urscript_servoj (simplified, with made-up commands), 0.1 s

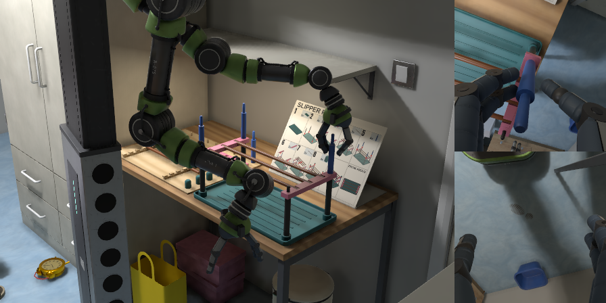R joints 53 -20 97 -31 -102 -53, 153 -408 79, 0 0 -100, 100 0 0, 126, tips 0 -75 146, 12 74 147, -12 74 147. L joints -39 44 44 15 -54 154, 601 -228 260, -2 5 -100, 50 -87 -5, 25, tips 0 21 145, 12 -21 147, -12 -20 147. Torso joints 839. Base. Camera -502 -1652 1007, 42 82 -39, 89 -45 0
right: servoj([0.9216, -0.3472, 1.6964, -0.5493, -1.7817, -0.9165])
right: rq_move(0)
right: set_thumb([0.000, -0.075, 0.146])
right: set_index([0.012, 0.074, 0.147])
right: set_middle([-0.012, 0.074, 0.147])
left: servoj([-0.6830, 0.7718, 0.7623, 0.2646, -0.9354, 2.6799])
left: rq_move(204)
left: set_thumb([0.000, 0.021, 0.145])
left: set_index([0.012, -0.021, 0.147])
left: set_middle([-0.012, -0.020, 0.147])
set_torso([0.839])
set_base([0.000, 0.000, 0.0000])

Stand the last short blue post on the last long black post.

left: servoj([-0.6839, 0.7684, 0.7800, 0.2613, -0.9488, 2.6853])
left: set_index([0.012, -0.020, 0.147])
left: set_middle([-0.012, -0.019, 0.147])
set_base([0.000, 0.000, -0.0002])
